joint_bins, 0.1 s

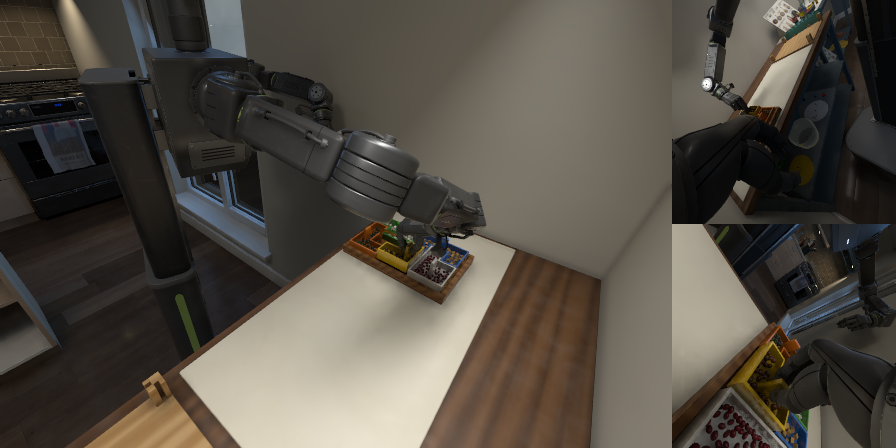R joints 75 79 -102 89 138 -64 -129, 415 -368 81, 25 18 -95, -34 94 9, 3, tips 13 29 104, 20 45 106, 6 45 105, -8 34 51, -16 31 49. L joints 84 47 -94 110 113 -60 -55, 414 80 169, 0 1 -100, 32 95 0, 24, tips 13 -21 104, 20 -57 105, 5 -57 105, -8 -34 55, -17 -32 50. Torso joints 830. Base. Camera -69 -778 534, 45 71 -54, 85 -52 4

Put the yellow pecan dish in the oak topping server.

126 127 128 127 129 129 127 0 128 128 128 128 128 128 128 128 128 128 128 128 128 128 128 128 128 128 128 128 128 128 75 128 128 128 128 128 128 128 128 128 128 128 128 128 128 128 128 128 128 128
